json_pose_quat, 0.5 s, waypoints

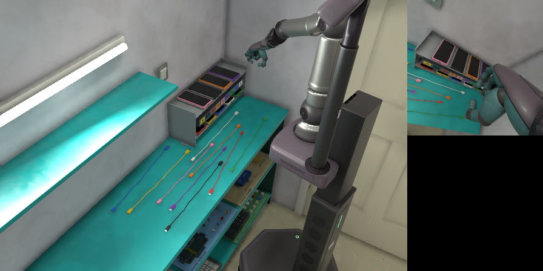R 451 -140 1232, 0 0 -100, 100 0 0, 14, tips 17 27 107, 17 68 108, 6 44 75, -10 40 66, -22 39 60. Base. Camera -466 1211 2165, 52 -57 -64, -73 -68 1
{"arm": {"position": [0.451, -0.140, 1.232], "rotation": [0.001, -0.707, -0.707, 0.001], "gripper": 0.014, "thumb": [0.017, 0.027, 0.107], "index": [0.017, 0.068, 0.108], "middle": [0.006, 0.044, 0.075], "ring": [-0.010, 0.040, 0.066], "little": [-0.022, 0.039, 0.060]}, "base": [0.000, 0.000, 0.000]}

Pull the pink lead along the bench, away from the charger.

{"arm": {"position": [0.451, -0.139, 1.100], "rotation": [0.001, -0.707, -0.707, 0.000], "thumb": [0.018, 0.027, 0.106], "index": [0.017, 0.068, 0.107], "middle": [0.006, 0.044, 0.074], "little": [-0.021, 0.040, 0.059]}}
